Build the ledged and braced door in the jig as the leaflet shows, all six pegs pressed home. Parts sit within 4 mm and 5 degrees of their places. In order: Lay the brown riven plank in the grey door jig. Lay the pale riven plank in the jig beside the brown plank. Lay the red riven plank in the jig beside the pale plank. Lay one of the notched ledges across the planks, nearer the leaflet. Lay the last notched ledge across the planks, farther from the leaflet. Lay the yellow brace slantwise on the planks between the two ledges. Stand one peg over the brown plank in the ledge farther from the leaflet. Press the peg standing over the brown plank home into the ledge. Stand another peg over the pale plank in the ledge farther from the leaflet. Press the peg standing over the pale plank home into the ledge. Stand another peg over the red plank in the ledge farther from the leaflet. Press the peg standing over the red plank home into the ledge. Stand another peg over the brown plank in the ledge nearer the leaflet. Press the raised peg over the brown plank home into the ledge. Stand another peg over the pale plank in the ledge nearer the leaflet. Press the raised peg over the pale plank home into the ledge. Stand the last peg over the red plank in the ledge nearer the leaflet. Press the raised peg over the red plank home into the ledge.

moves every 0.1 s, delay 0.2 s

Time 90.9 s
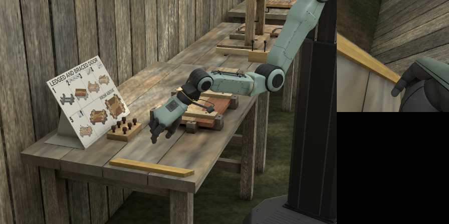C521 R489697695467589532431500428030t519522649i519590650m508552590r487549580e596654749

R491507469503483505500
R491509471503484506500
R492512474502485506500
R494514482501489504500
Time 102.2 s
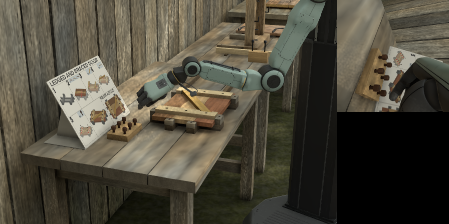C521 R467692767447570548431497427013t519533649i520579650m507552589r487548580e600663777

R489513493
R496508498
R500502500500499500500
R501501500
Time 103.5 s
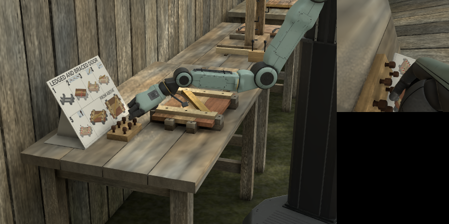C521 R461702763443569545436497423014t519533649i520579650m507552589r487548580e596660776

R500505500t500506500i501494500
Ri501493500
R500501500t500505500i501493500
R500500500t500505500i500493500
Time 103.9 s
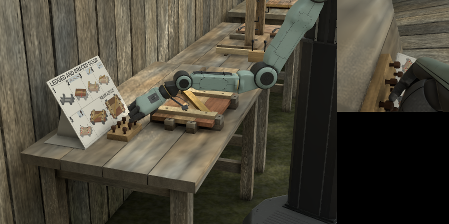C521 R461704763443569545436497423007t519537649i521574651m507552589r487548580e596660776

Rt501505499i501494498r500500499
Rt502515495i503485494m501500497r500500497
Rt503524491i504477490m501500496r500500496
Rt503525491i504476490r500500496
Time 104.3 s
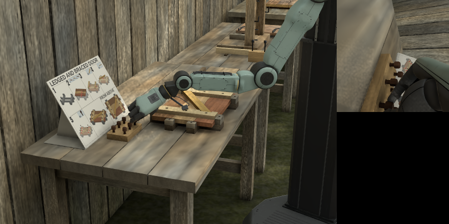C521 R461704763443569545436497423004t519539649i522571650m508552589r487548579e596660776

R500499500t502525491i504475490m500500496r500500496
R500493500t503524491m500500496r500500497
R501485501m500500496r500500497
R503476504m500500496r500501497
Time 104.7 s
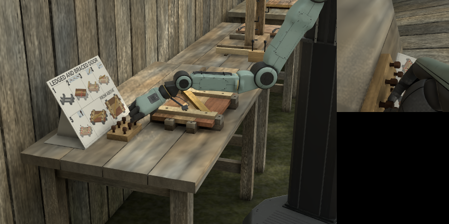C521 R461703763443569545436497423002t519540648i521571650m508552583r487549574e596660776

R506470509500501500500
R514471522500503500500t503521492i504477491m500500496r500501497
R522477534500504500500t503524492i505475490r500501497
R526484540500505500500m500501497
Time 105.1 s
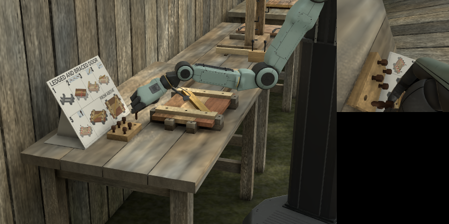C521 R465691768444569545434496425002t519540648i521571650m508552579r487550570e598662778

R528489542500506500500r500501498
R528493543501506500500i499485493m500501499r500502499
R528496544501505500500
R529498544500505500500t500495503i496506503m499499514r500497512
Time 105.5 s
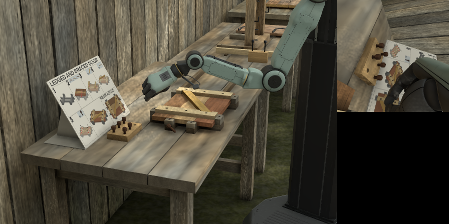C521 R477685787447569549429496430000t519549646i525561647m508554576r487551567e609667783

R529498544500506499500t502498503i499504503
R529498544501506499500t502500502i500502502
R520499531501504500500t501504500i500497500r500500503
R508500513t501510497i501490497m500500499r500500499
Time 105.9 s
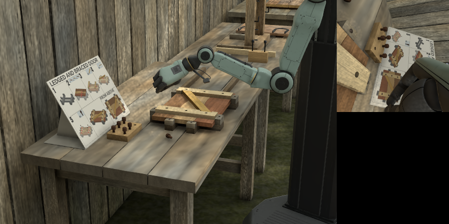C521 R489684806451569553424496435000t519547649i522565650m507552589r487548579e619670787

R501500502t502519493i503481493m501500496r500500497
Rt502514495i503486495r500500496
R500500499500500500500t501508497i501492497m500500497
R500500496498500498500t501502498i501498498m500500499r500500499
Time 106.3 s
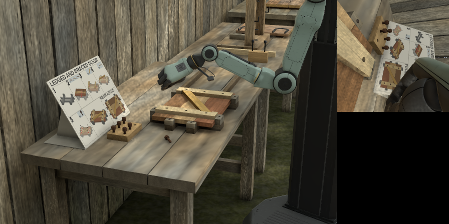C521 R492684810452569554423496436000t519550648i522563650m508552586r487548576e621670787

R500501492496501496500t500491500i499509500m500500502r500500502
R499502484492502494500t500484500i498517500m500500504r500500504
R499504478489502491500t500484501i498516501r500500504
R499504474487502490500
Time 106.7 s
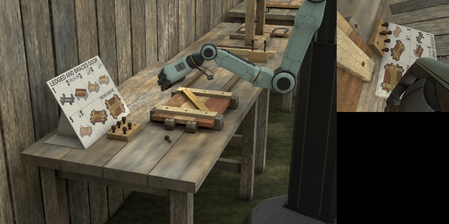C521 R492685804458577548422496438007t519538648i521575650m508552588r487548578e618669787

R499504472486502489500
R499505471486502489500t500499500i499501500
R499505472485502489500
R499505472485503489500t500501500
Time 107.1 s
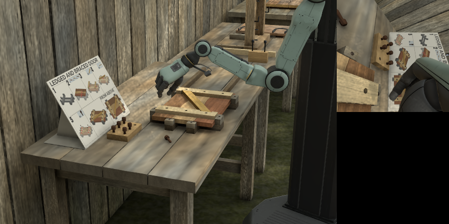C521 R492688791473591532419497441016t519532649i520580650m508553589r487548580e610667787

R498505472485503489500
R499506472485502489500
R499506473484502490500
R499507473484503490500
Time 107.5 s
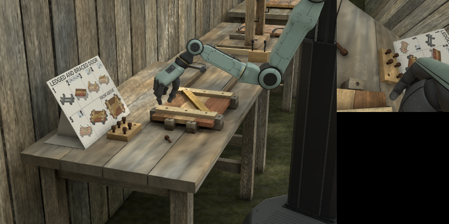C521 R493691777491599511416498445015t519532649i520580650m508553589r487548580e602664786

R499507473485503490500
R499507473484503491500
R500507473484503491500
R499507473484503491500
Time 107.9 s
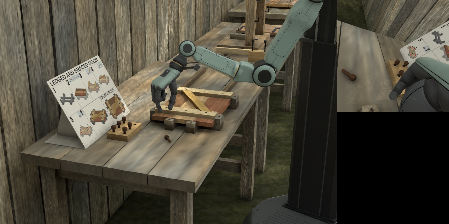C521 R493694766505599490414499449015t519533649i520580650m508553589r487548580e596661786

R499508472484503491500
R500511473484503492500
R500512473484503492500
R500514475485503492500
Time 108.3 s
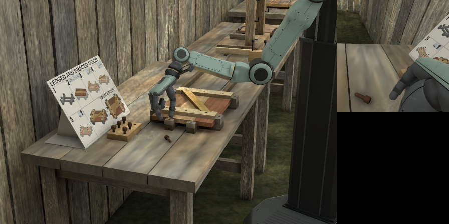C521 R493698751519591463411500454015t519533649i520580650m508553589r487548580e593659786

R500516477486503493500
R500518484490502496500
R500516490494502498500
R501510496
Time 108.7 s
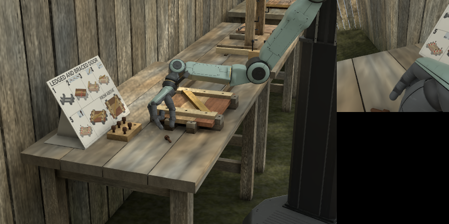C521 R494704742526581448410501456015t519533649i520580650m508553589r487548580e590658785

hold
R500500500
R500500500500500500500
R500500500
